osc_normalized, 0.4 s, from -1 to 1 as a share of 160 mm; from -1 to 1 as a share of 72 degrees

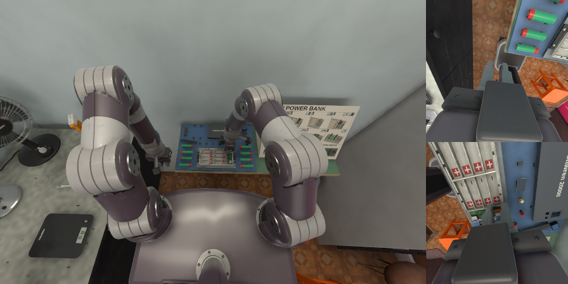R 424 -60 938, 0 6 -100, 100 0 0, 19. L 315 242 985, 0 0 -100, 0 -100 0, 19. Base. Camera 10 3 1727, 50 1 -86, 3 -100 0

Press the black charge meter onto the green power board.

[0.308, -0.205, 0.023, 0.042, -0.022, -0.256, 0.28, 0.000, 0.000, 0.000, 0.000, 0.000, 0.000, 0.60, 0.000, 0.000, 0.000]
